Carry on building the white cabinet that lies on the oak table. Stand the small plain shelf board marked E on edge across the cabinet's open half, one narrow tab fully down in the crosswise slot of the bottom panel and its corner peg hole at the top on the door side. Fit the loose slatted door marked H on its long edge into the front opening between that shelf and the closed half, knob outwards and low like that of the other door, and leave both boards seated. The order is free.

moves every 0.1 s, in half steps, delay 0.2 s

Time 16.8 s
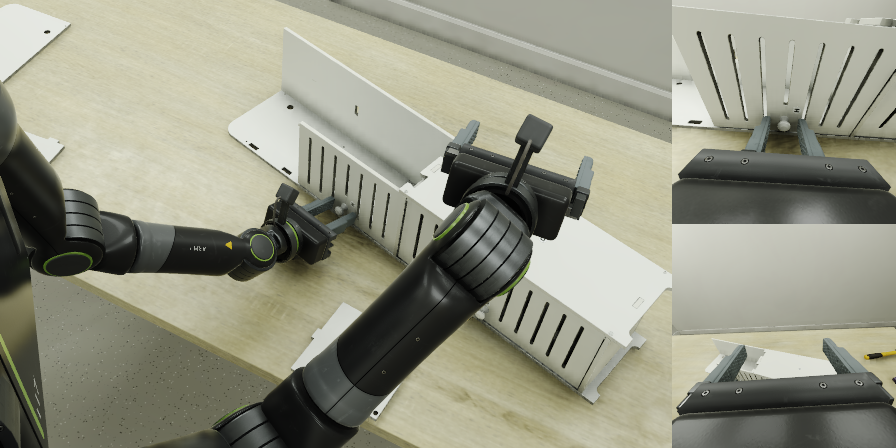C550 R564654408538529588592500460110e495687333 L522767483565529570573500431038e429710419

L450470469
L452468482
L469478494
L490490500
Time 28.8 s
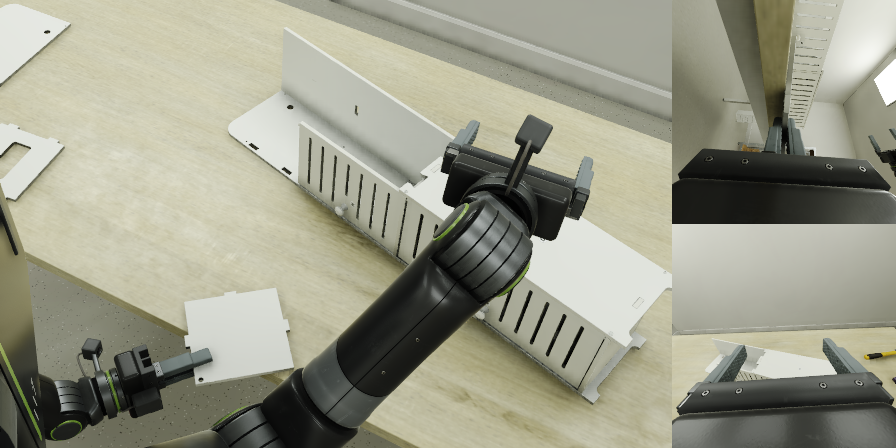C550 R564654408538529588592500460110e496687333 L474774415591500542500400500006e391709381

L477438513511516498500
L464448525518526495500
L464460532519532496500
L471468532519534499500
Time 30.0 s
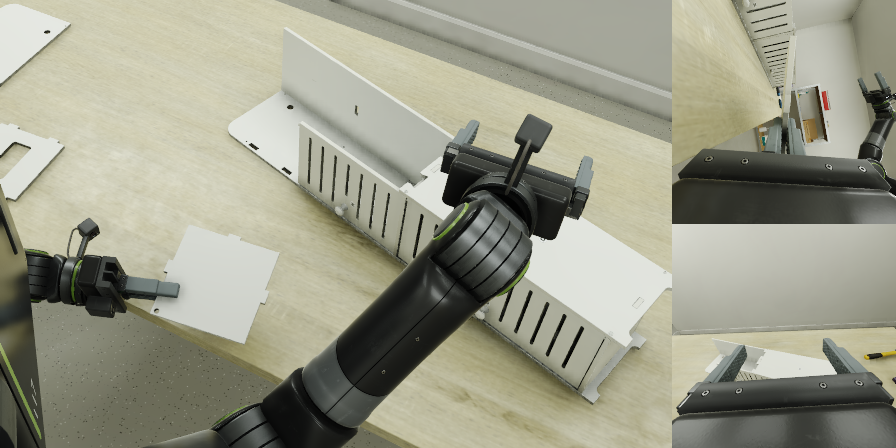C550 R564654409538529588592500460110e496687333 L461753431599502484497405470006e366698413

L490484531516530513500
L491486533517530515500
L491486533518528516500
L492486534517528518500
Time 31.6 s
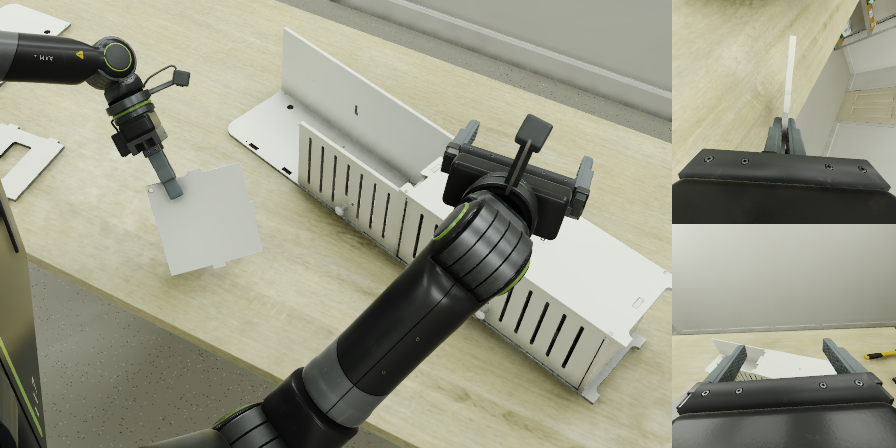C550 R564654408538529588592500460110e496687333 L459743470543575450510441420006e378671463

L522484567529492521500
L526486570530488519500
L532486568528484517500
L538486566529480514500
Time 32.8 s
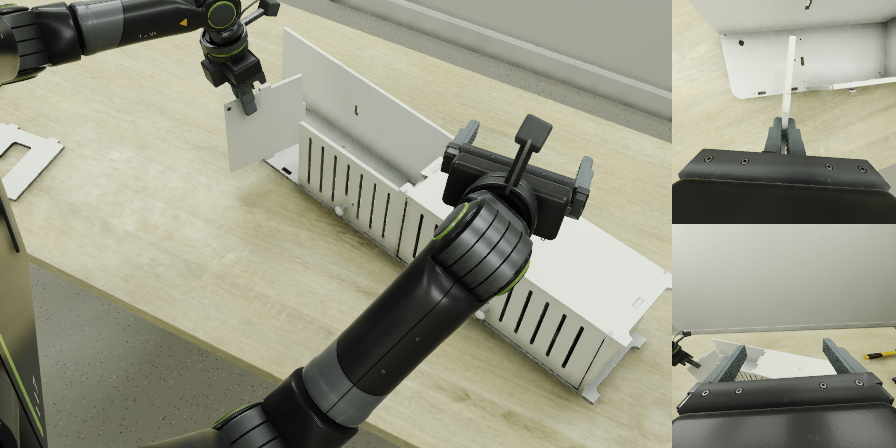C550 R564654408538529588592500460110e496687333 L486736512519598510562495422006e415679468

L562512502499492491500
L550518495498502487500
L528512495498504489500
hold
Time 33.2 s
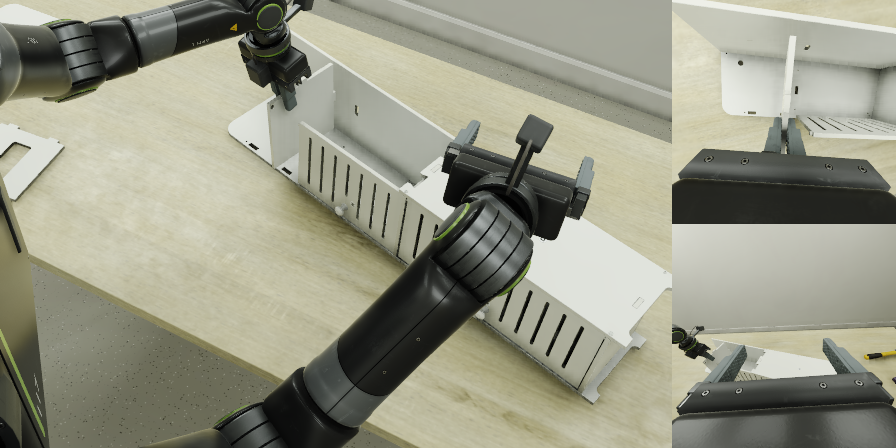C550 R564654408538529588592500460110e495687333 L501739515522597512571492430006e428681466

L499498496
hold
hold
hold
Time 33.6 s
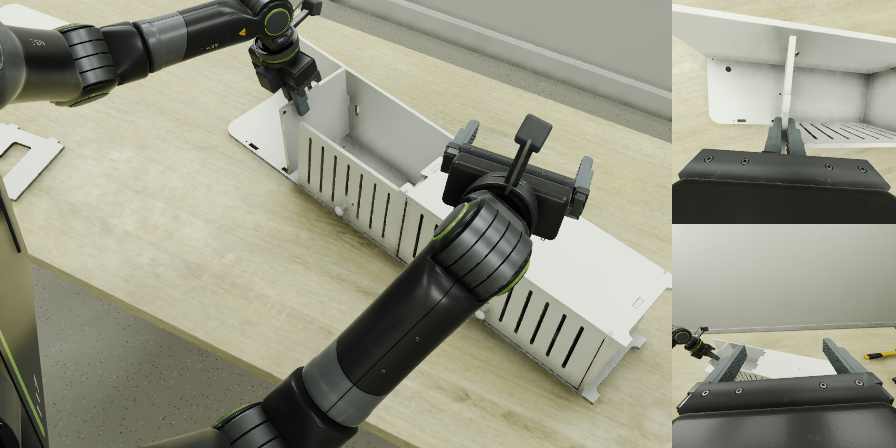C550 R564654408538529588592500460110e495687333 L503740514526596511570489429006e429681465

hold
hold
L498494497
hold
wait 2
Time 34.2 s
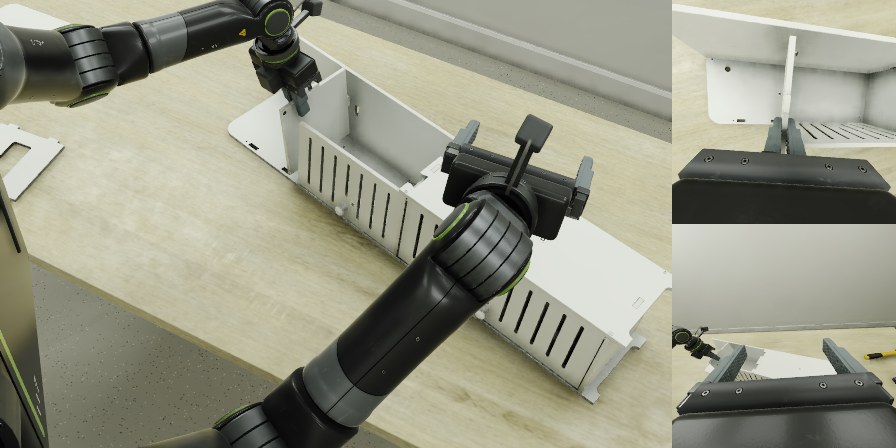C550 R564654408538529588592500460110e496687333 L503740514526596510570489429006e429681465

L507502496500502500500
L513506494499504498500
L514508493
L508508494
L499504496
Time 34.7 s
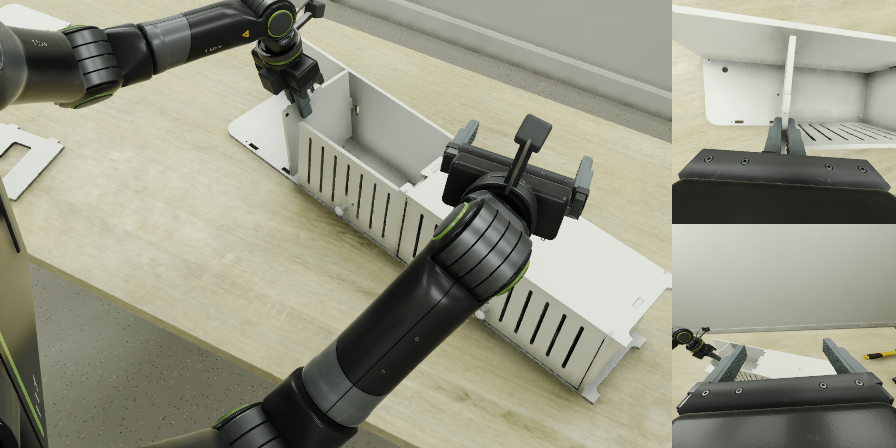C550 R564654408538529588592500460110e496687333 L505742514526596509569488428006e432682465

L495502496
L493502497
L492502496
L491502497
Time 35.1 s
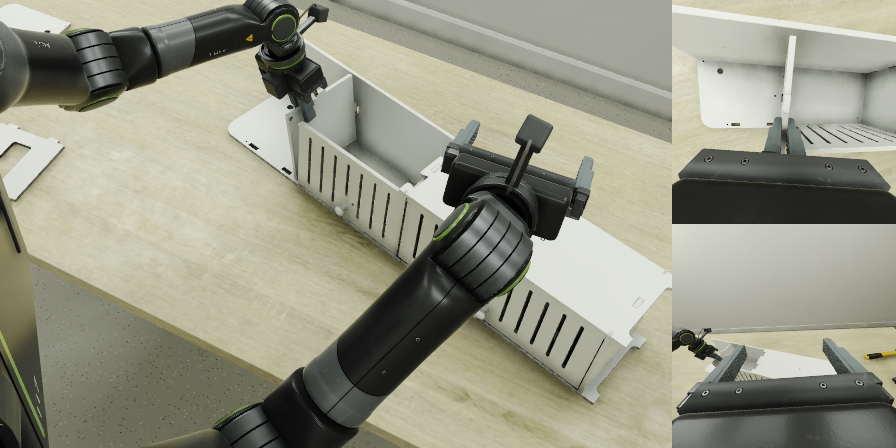C550 R564654408538529588592500460110e495687333 L506743514527596510568488428006e432682464

L489502495
L489504495
L491502497
L493502497499498503500
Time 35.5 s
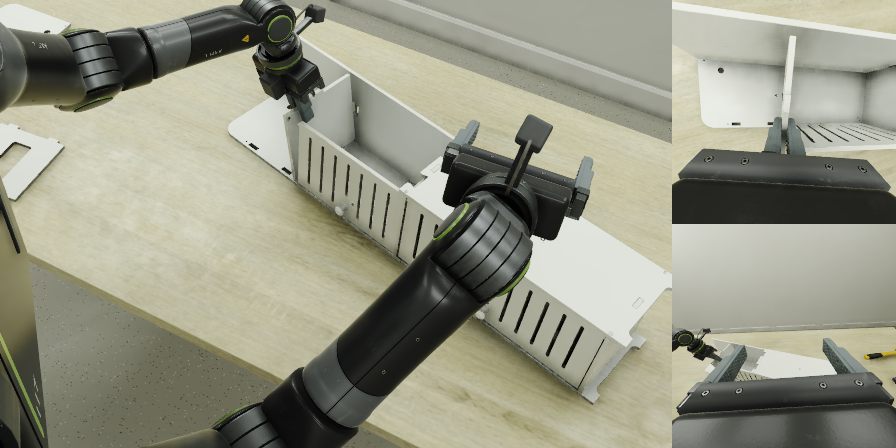C550 R564654408538529588592500460110e495687333 L505743513527596510568488428006e431682464

L497502495499498506500
L499502496500498507500
L499502496500500507500
L501502497498500508500
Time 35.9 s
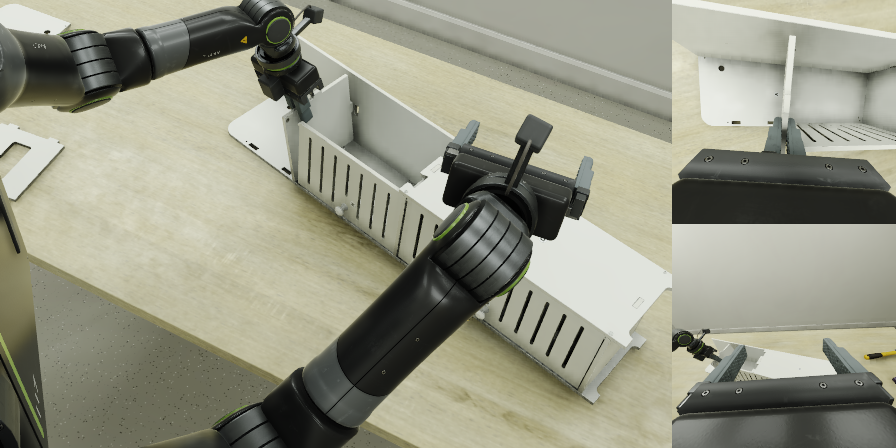C550 R564654408538529588592500460110e496687333 L505743513526596510570488429006e431683464

L502502496498498508500
L502504496500498507500
L502504496502498506500
L504502495502498506500
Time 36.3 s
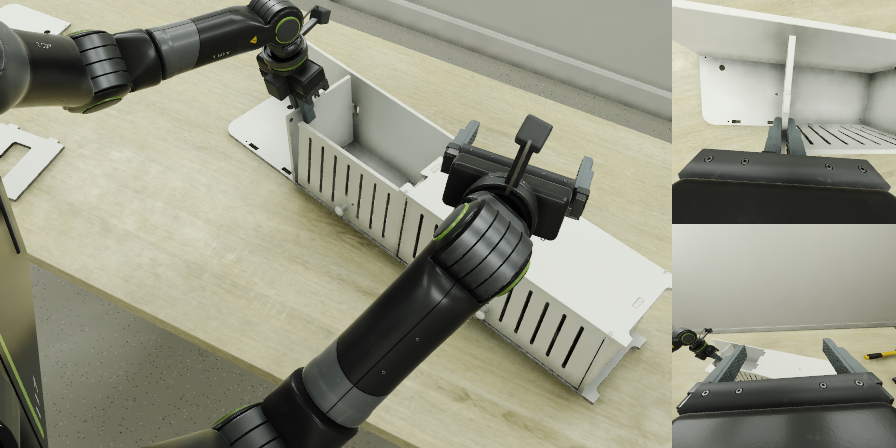C550 R564654408538529588592500460110e495687333 L506743513522597511571491430006e435682463

L504502495502498506500
L504502495502498503500
L502502496502498503500
hold
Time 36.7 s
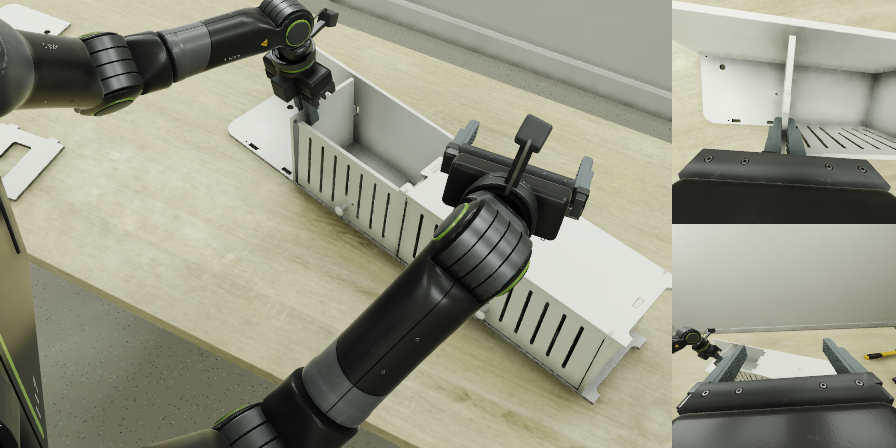C550 R564654408538529588592500460110e495687333 L507744513518598512572495431006e439682463

L501502497
hold
L499502498502498499500
hold
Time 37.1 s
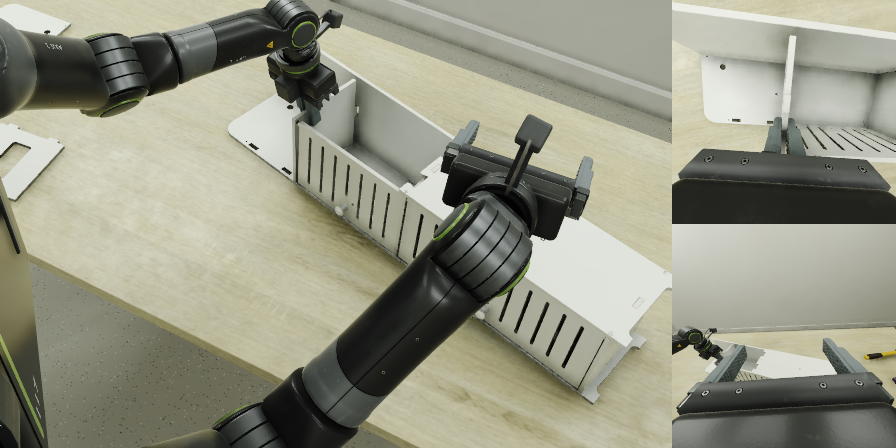C550 R564654408538529588592500460110e495687333 L508744512516598512572496431006e440682462

hold
L499502496503498501500
L501502494504498502500
L501502494504500502500
L501502494504500502500
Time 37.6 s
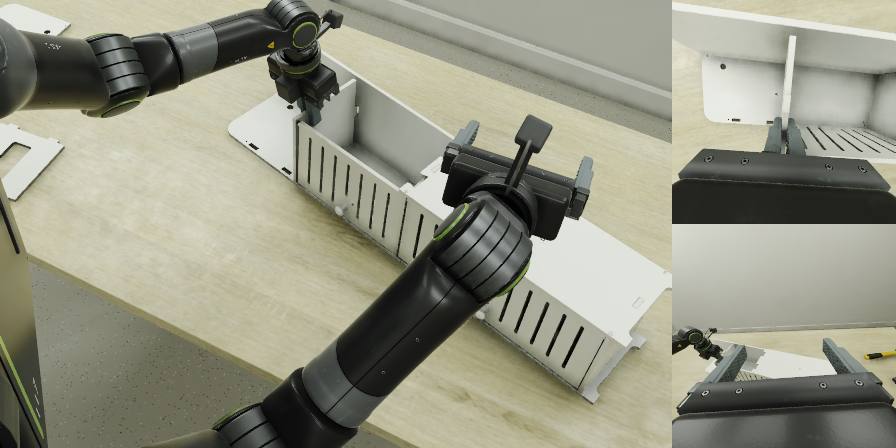C550 R564654408538529588592500460110e495687333 L508744512516598513573498432006e440682462

L503502493505500504500
L504502492505498504500
L506502491505498504500
L503502493504498502500
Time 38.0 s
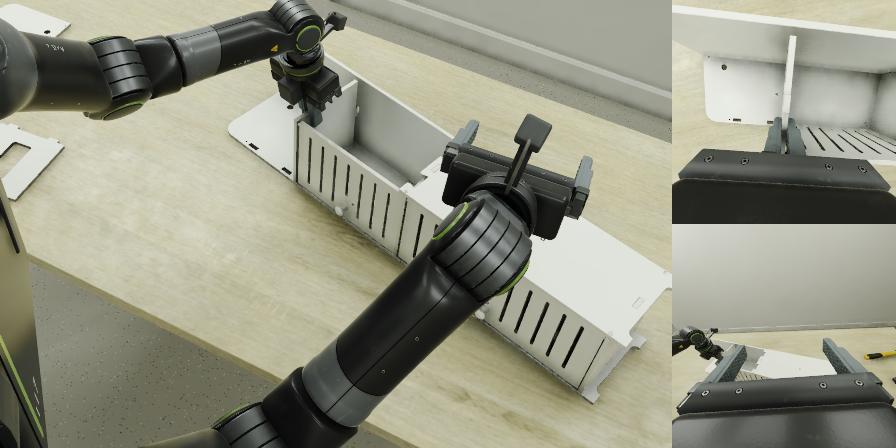C550 R563654409538529588592500460110e495687333 L509744512514598515572500431006e442683461

hold
hold
hold
L499500496500500500500
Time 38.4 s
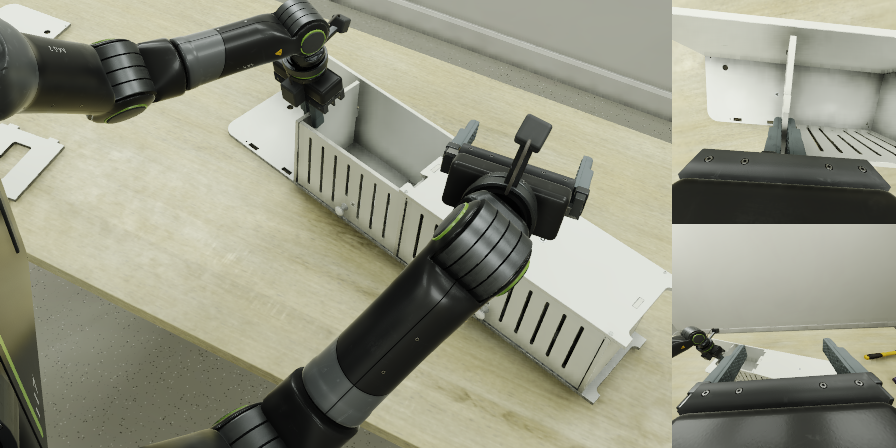C550 R564654408538529588592500460110e496687333 L509744512512598516573502431006e442683461

L498498497499500498519
hold
hold
hold
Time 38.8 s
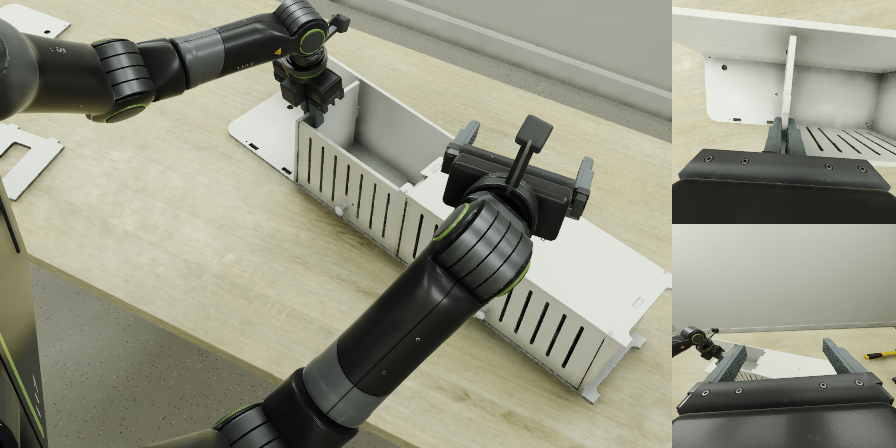C550 R564654408538529588592500460110e496687333 L509744511513598516572501431006e442683461

hold
hold
L496492498
L493468493
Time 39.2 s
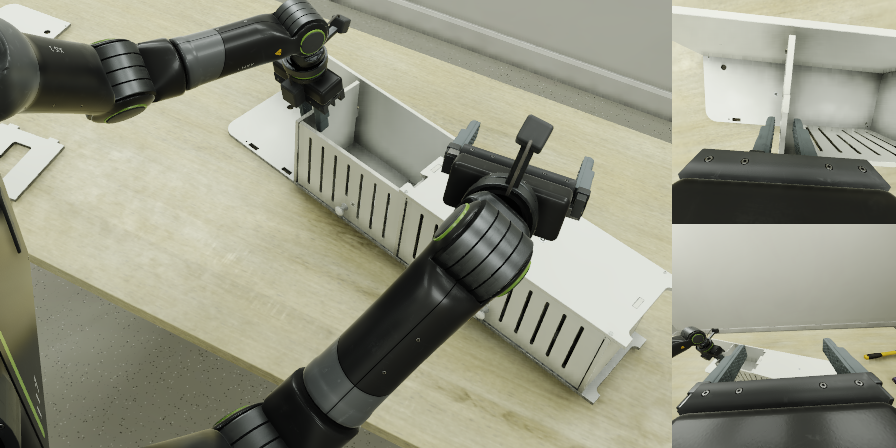C550 R564654408538529588592500460110e496687333 L509744511513598515573501431025e442683461

R498498497 L490440490500500500519
L489420488
L489412488
L492418488
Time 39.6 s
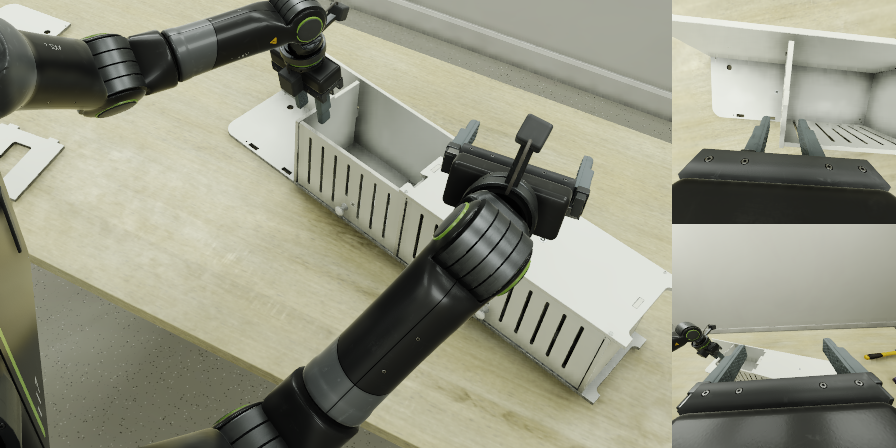C550 R564654408538529588592500460110e495687333 L508733510513598516573501431044e437681464

L494434492
L497460495
hold
L498496497
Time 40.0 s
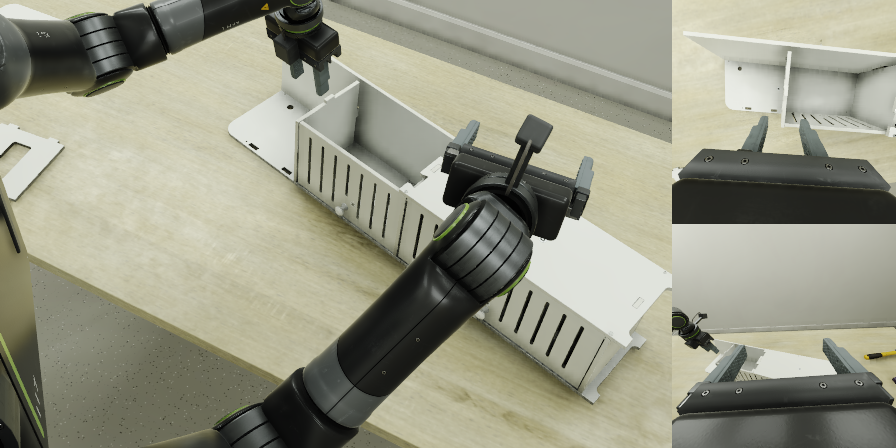C550 R564654408538529588592500460110e496687333 L507719509513598516573501431044e434677468

hold
hold
hold
hold
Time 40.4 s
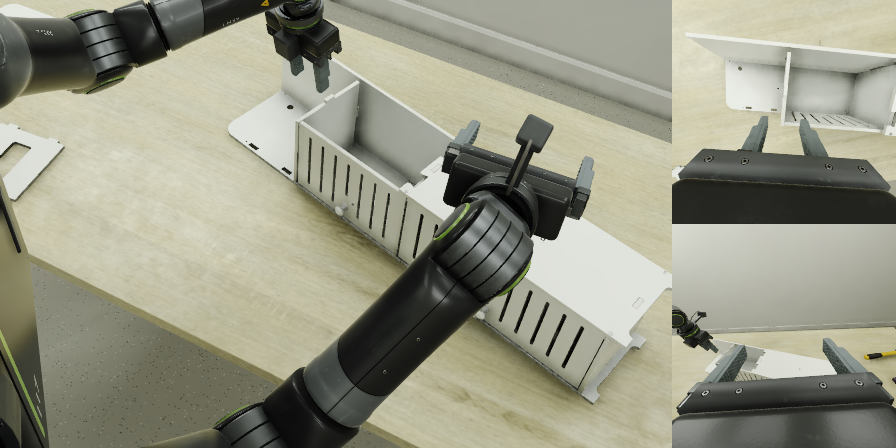C550 R564654408538529588592500460110e496687333 L507719509513598515573501431044e434677468

hold
hold
hold
hold
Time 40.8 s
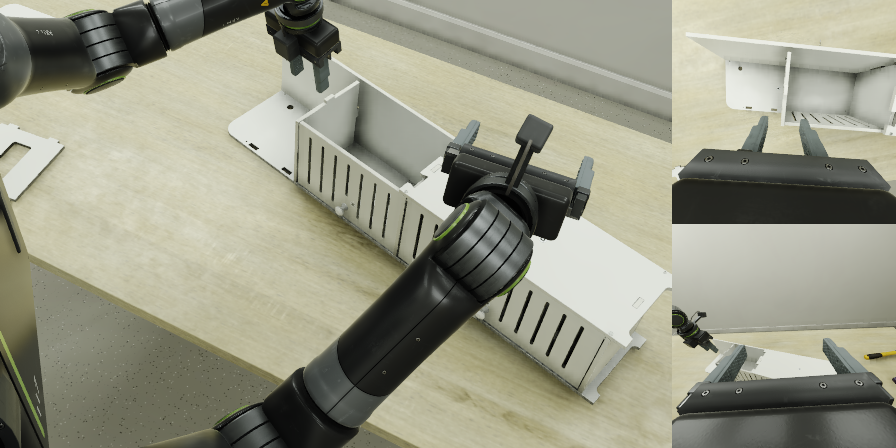C550 R564654408538529588592500460110e496687333 L507719509513598515573501431044e434677468

done
